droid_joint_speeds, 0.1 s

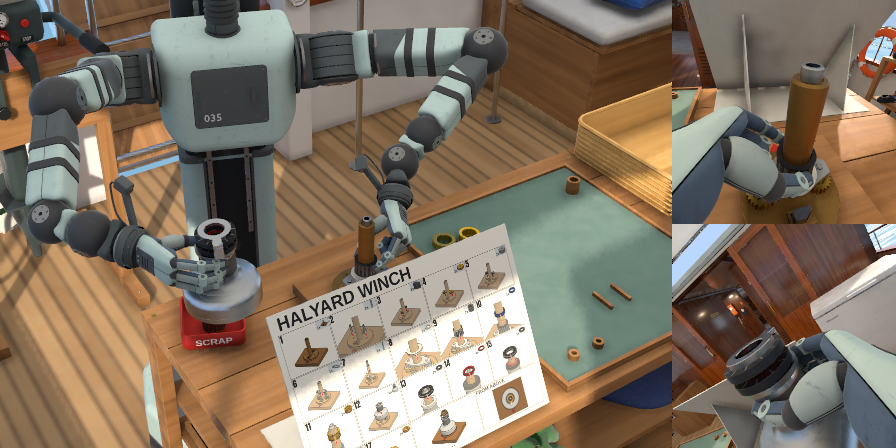R joints 117 18 8 58 -62 -3 53, 676 -80 288, -4 100 -7, 100 4 0, 44, tips 12 11 104, 17 67 105, 3 68 105, -11 69 102. L joints 123 73 36 133 6 32 -16, 493 191 94, 34 -72 -60, -91 -42 0, 21, tips 13 -16 104, 13 -62 105, 6 -38 53, -8 -36 47. Torso joints 696. Base. Camera 1838 -141 1172, -79 16 -59, 20 98 0

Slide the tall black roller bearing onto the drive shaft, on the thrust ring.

[0.00, 0.00, 0.00, -0.01, 0.00, 0.00, 0.00, 0.64, 0.000, 0.000, 0.000, 0.000, 0.000, 0.000, 0.000, 0.000, 0.000, 0.000, 0.000, 0.000, -0.03, -0.02, -0.01, -0.01, -0.04, 0.01, -0.02, 0.92, -0.001, -0.015, -0.005, 0.000, 0.000, 0.000, 0.000, 0.000, 0.000, 0.000, 0.000, 0.000, 0.000, 0.000, 0.000, 0.00]
